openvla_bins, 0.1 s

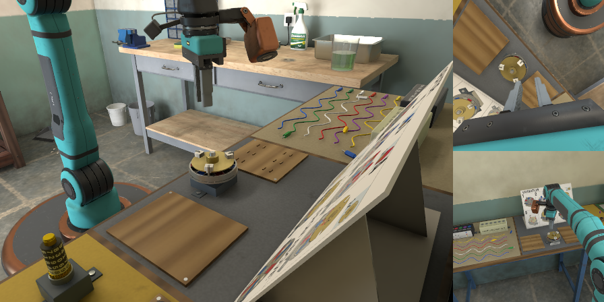R -45 -106 654, 2 89 45, -37 -41 83, 26. Camera 371, -3 -89 -45

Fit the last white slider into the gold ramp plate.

done
